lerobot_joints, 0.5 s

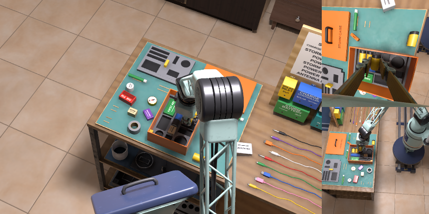R joints -17 29 117 -15 26 134, 723 172 905, 20 -6 -98, -95 23 -20, 32. Torso joints 20. Base. Camera -346 174 2612, 54 6 -84, 18 -98 4
{"j1.pos": -17.0, "j2.pos": 28.6, "j3.pos": 116.6, "j4.pos": -15.1, "j5.pos": 25.7, "j6.pos": 134.0, "grip.pos": 18, "t1.pos": 19.7, "forward.pos": 0.0, "left.pos": 0.0, "turn_left.pos": 0.0}

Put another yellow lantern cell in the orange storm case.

{"j1.pos": -17.1, "j2.pos": 31.2, "j3.pos": 118.1, "j4.pos": -18.3, "j5.pos": 21.4, "j6.pos": 137.6, "grip.pos": 14, "t1.pos": 19.8, "forward.pos": 0.0, "left.pos": -0.1, "turn_left.pos": 0.0}
